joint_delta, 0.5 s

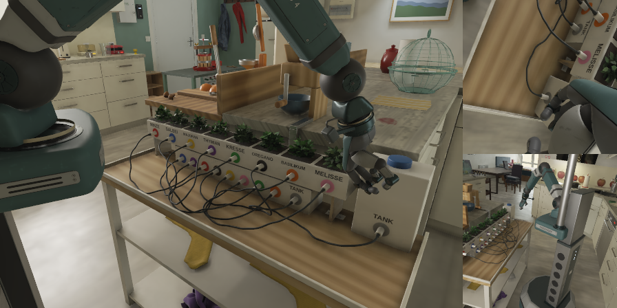R joints 20 44 95 15 -110, 632 -249 209, 31 -71 -63, 27 70 -66, 17, tips 17 25 106, 17 69 108, 7 43 74. Torso joints 664. Base. Camera 143 -571 504, 40 83 -39, 90 -44 -1

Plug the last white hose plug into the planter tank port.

R515468531479657501t500500500i499500500m500500500
